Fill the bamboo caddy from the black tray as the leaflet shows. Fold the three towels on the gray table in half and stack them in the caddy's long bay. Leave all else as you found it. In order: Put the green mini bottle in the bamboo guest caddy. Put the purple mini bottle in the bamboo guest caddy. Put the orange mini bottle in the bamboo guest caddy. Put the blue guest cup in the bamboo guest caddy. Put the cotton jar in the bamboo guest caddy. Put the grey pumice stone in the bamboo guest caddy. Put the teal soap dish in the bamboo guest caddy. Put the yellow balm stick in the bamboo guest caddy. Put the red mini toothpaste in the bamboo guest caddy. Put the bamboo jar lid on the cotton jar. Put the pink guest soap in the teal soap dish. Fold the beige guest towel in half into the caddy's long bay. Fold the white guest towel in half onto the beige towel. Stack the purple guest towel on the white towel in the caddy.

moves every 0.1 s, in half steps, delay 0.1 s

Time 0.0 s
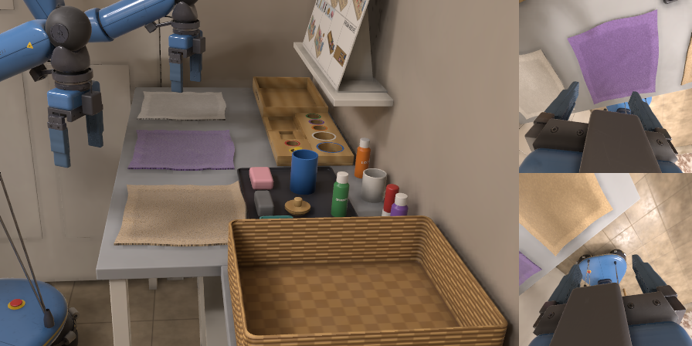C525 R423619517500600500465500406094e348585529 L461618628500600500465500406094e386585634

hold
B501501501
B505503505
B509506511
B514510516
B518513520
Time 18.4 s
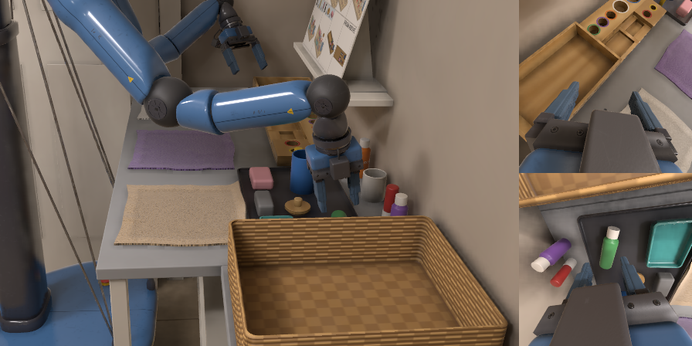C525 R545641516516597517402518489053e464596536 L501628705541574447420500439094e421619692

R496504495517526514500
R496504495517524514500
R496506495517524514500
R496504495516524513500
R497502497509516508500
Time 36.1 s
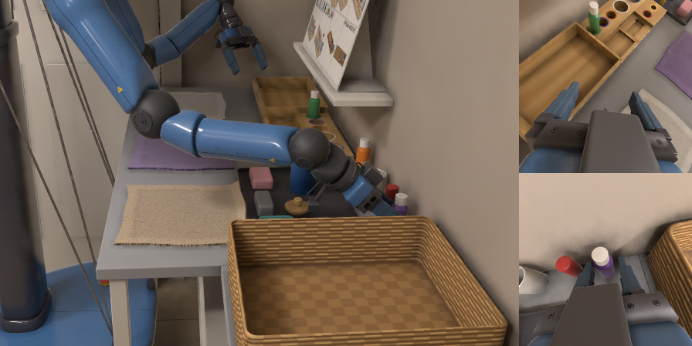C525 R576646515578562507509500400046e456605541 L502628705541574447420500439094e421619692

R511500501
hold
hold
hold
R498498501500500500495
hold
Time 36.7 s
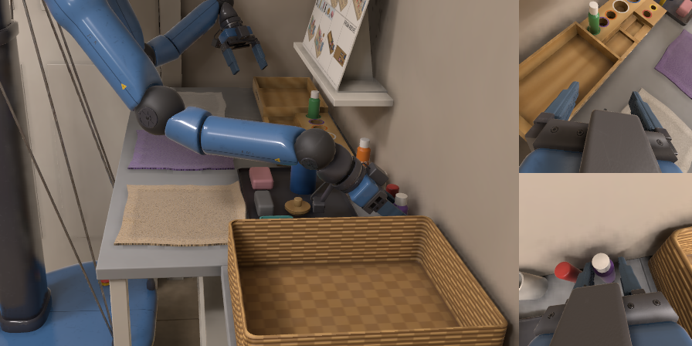C525 R577646516578562507508500400046e457604541 L501628705541574447420500439094e421619692

R500500500
hold
R500500500500500500495
R500498500500500500495
R500498500500500500495
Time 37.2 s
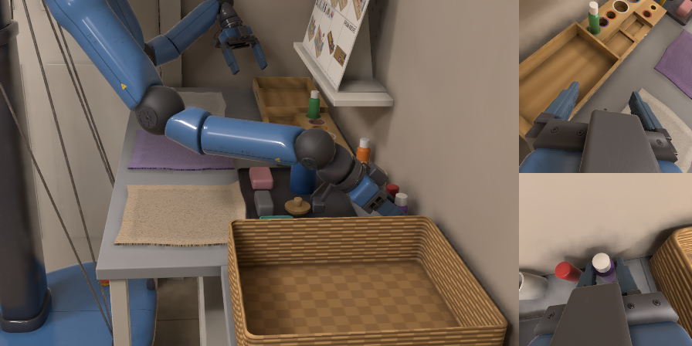C525 R577646516578562507509500400036e457604541 L501628705541574447420500439094e421619692

R500498500500500500495
R499500498500500500495
R499500498500500500495
hold
R500500500500500500495
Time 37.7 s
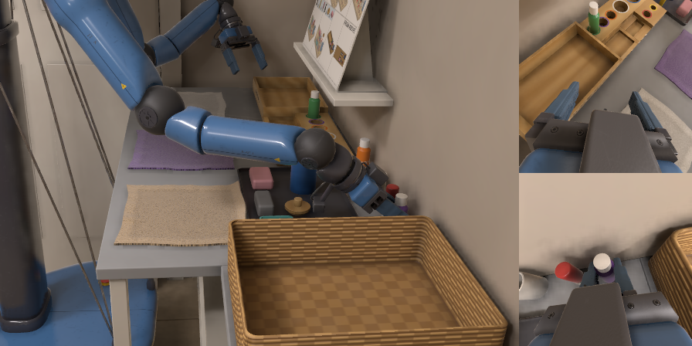C525 R577646516578562507509500400030e457604541 L501628705541574447420500439094e421619692

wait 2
R494478499
R486456501
R464438504
R441430510
R423436514
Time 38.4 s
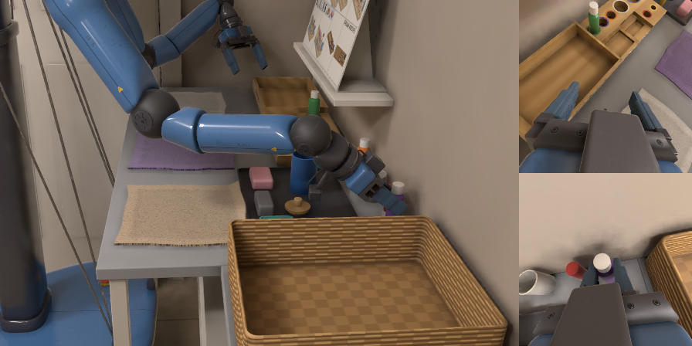C525 R572635516578562507508500400030e450609543 L502628705541574447420500439094e421619692

R417448519
R416456530
R418462542
R427470560
R437478575
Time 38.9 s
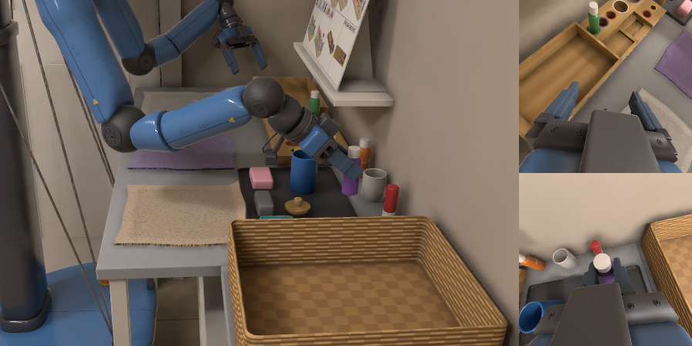C525 R549622524578562506508500400030e434619550 L501628705541574447420500439094e421619692

R442482584
R442482584
R442482584
R443484585
R456488591
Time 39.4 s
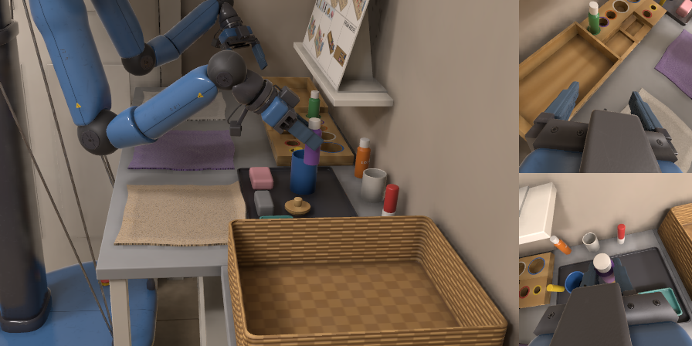C525 R533617547578562506508500400030e419624559 L501628705541574447420500439094e421619692

R468494596
R479500600
R489506603
R491508603
R490506601
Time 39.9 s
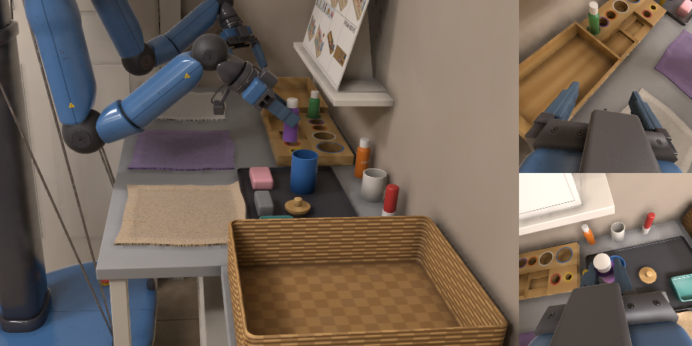C525 R526617571578562506508500400030e413625563 L501628705541574447420500439094e421619692

R492506600
R495510600
R500516601
R506520599
R510522598
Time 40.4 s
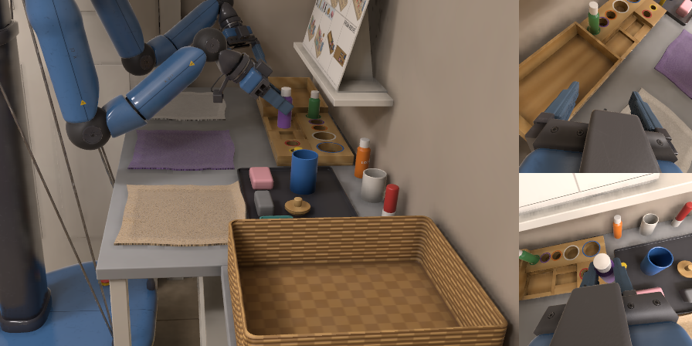C525 R525620602579562506508500400030e417624570 L501628705541574447420500439094e421619692

R510526598
R509526599500498500500
R509524599
R509524596
R511524595
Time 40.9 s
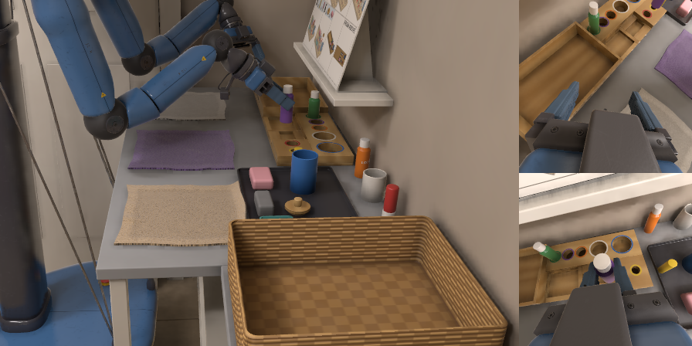C525 R527628629579562506509500400030e424621581 L501628705541574447420500439094e421619692

R518524594
R531526591
R548528580
R562524566
R568516542
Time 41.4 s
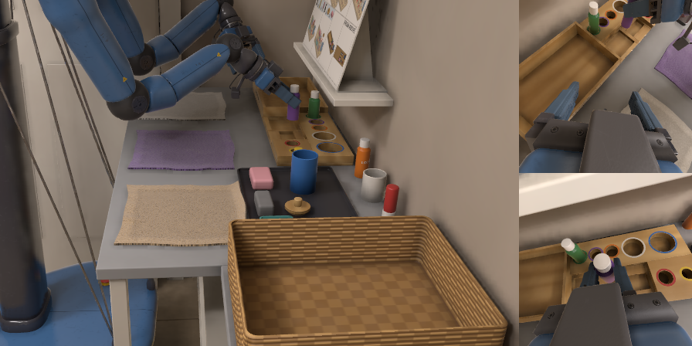C525 R536635654579562506509500400030e436612596 L501628705541574447420500439094e421619692

R565508519
R549504506
R535500502
R518500500
hold
